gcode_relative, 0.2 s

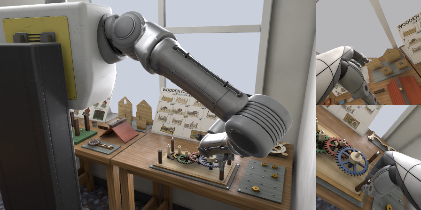R 355 -472 71, 2 1 -100, 99 -17 2, 4, tips 16 36 134, 17 64 135, 7 48 68, -11 47 60. L 649 201 370, 0 0 -100, -100 0 0, 104, tips 9 10 133, 25 -112 135, 6 -113 135, -11 -113 131. Base. Camera -565 -525 607, 90 32 -29, 33 -94 -2

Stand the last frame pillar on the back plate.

T1 G91 G1 X0.0 Y0.0 Z0.0 A0.0 B0.0 C0.0 S0.0
T1 M100 (thumb) 1.0 -6.6 2.6
T1 M100 (index) -0.4 6.8 2.6
T2 G91 G1 X-0.3 Y0.3 Z0.2
